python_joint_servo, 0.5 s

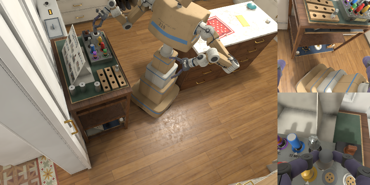R joints 20 24 23 127 43 -114 51, 408 -531 1118, 67 -24 -70, -33 -94 0, 16, tips 0 -14 145, 0 19 146. L joints 55 68 -28 129 -73 18 -150, 354 221 1148, 26 -69 -67, -61 -66 44, 126, tips 0 75 146, 0 -74 147. Torso joints 589. Base. Camera 1260 525 2224, -45 -28 -85, -63 77 8
right.servo_j([0.351, 0.417, 0.400, 2.217, 0.755, -1.996, 0.890])
right.gripper.move(0.016)
right.move_thumb(0.000, -0.014, 0.145)
right.move_index(0.000, 0.019, 0.146)
left.servo_j([0.955, 1.188, -0.485, 2.243, -1.267, 0.312, -2.625])
left.gripper.move(0.126)
left.move_thumb(0.000, 0.075, 0.146)
left.move_index(0.000, -0.074, 0.147)
torso.move(0.589)
base.move(0.000, 0.000, 0.000)

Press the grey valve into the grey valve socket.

right.servo_j([0.187, 0.236, 0.529, 2.243, 0.842, -1.809, 0.711])
right.gripper.move(0.001)
right.move_thumb(0.000, 0.017, 0.126)
right.move_index(0.000, -0.029, 0.112)
left.servo_j([0.957, 1.185, -0.487, 2.241, -1.269, 0.311, -2.625])
